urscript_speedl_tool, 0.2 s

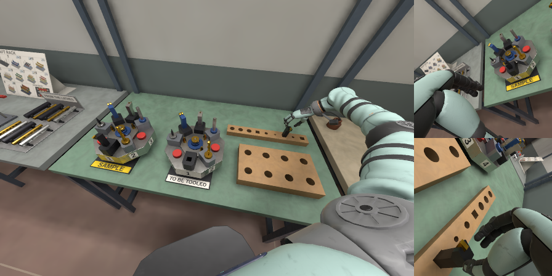R 440 464 524, 4 98 20, -98 0 19, 28, tips 13 19 105, 20 60 106, 6 59 106. L -391 157 42, 0 100 0, 33 0 -95, 81, tips 13 10 103, 18 -89 104, 3 -90 105. Base. Head -19 44. Camera 1432, 2 74 67, 100 -2 0

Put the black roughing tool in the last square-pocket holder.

speedl(in_tool([0.016, -0.001, 0.078, 0.00, 0.00, 0.00]), a=5) # right
rq_move(167) # right
set_thumb([0.000, 0.000, 0.000]) # right
set_index([0.000, 0.000, 0.000]) # right
set_middle([0.000, 0.000, 0.000]) # right
speedl(in_tool([0.000, 0.000, 0.000, 0.00, 0.00, 0.00]), a=5) # left
rq_move(0) # left
set_thumb([0.000, 0.000, 0.000]) # left
set_index([0.000, 0.000, 0.000]) # left
set_middle([0.000, 0.000, 0.000]) # left
set_base([0.000, 0.000, 0.00])
set_head([0.00, 0.00])
